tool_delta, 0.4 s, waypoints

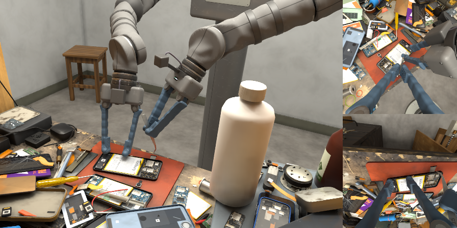R -115 423 598, -7 91 -42, 99 0 -16, 36. L -28 364 600, -51 82 -25, -39 3 92, 1. Camera 455, 3 47 88, 100 -6 0

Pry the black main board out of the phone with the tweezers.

R501500502500500500501 L490476487483528519499
